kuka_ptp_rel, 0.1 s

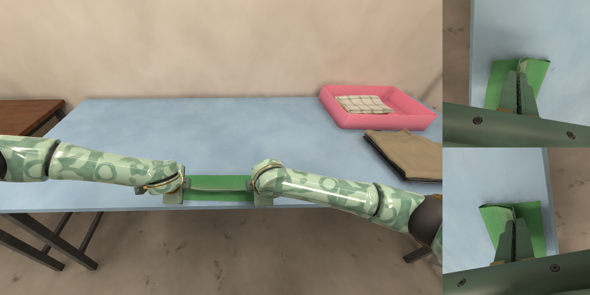R joints 66 31 -81 106 63 -98 15, 521 -118 35, 47 -2 -88, -88 1 -47, 2. L joints 95 30 -118 105 -154 71 165, 529 133 35, 47 -1 -88, 88 0 47, 2. Torso joints 309. Base. Head 0 42. Camera 161 0 551, 74 0 -67, 0 -100 0

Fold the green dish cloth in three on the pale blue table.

R: PTP_REL {A1 -0.34, A2 0.15, A3 -0.18, A4 0.43, A5 -0.37, A6 -0.07, A7 0.40}
R: GRIP(1.6)
L: PTP_REL {A1 -0.30, A2 -0.20, A3 -0.02, A4 -0.08, A5 -0.34, A6 0.08, A7 0.25}
L: GRIP(1.1)
